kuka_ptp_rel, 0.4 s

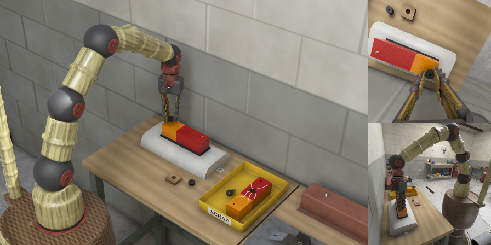R joints -11 23 17 85 0 55 -20, 648 126 138, -1 0 -100, -52 86 0, 24. Torso joints 143. Camera -635 -1319 1460, 56 60 -57, 73 -68 0

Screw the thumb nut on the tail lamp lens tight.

PTP_REL {A1 -0.18, A2 0.04, A3 0.29, A4 -0.48, A5 -0.43, A6 0.31, A7 51.82}
GRIP(0.0)
